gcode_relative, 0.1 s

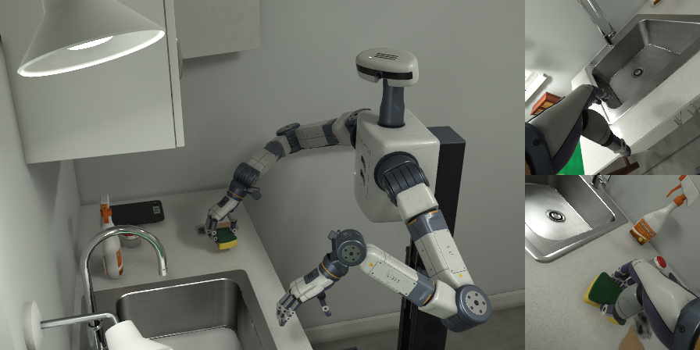R 552 -153 52, 0 0 -100, 92 40 0, 42, tips 16 17 125, 21 75 126, 4 73 125, -13 70 122, -28 69 109. L 364 402 138, 0 0 -100, -100 0 0, 96, tips 15 12 123, 21 -106 124, 4 -106 125, -13 -107 122, -28 -104 102. Base. Camera 567 1603 1077, -8 -91 -42, -100 9 -2

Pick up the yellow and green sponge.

T1 G91 G1 X0.4 Y-14.2 Z-0.5 A0.0 B-0.1 C-1.2 S27.8
